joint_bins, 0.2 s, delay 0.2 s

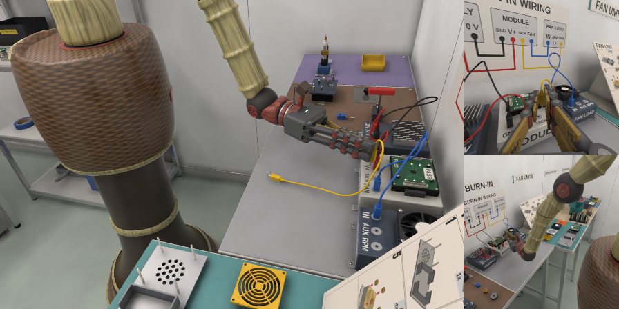R joints 24 32 96 31 -153 66 -13, 633 -389 126, 66 -74 -9, -74 -67 6, 11. Torso joints 427. Base. Camera 350 -933 541, 1 81 -58, 99 -8 -10

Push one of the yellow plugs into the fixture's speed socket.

128 129 127 127 128 128 128 0 128 128 128 128
